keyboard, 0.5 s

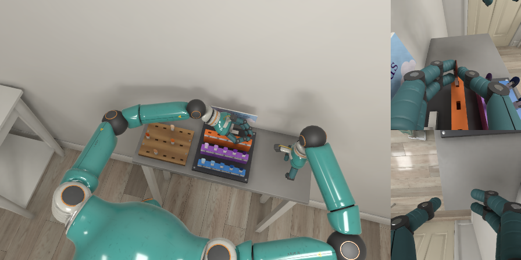R 351 1018 388, 0 100 1, 24 -1 97, 44, tips 0 -31 145, 12 30 146, -12 31 147. L 223 1066 532, 85 47 -22, -30 12 -94, 1, tips 0 10 146, 12 -8 147, -12 -8 146. Base. Camera 1198, 2 89 46, 100 -2 0

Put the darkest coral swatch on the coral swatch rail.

L> a1 f9 k1 l2 x1
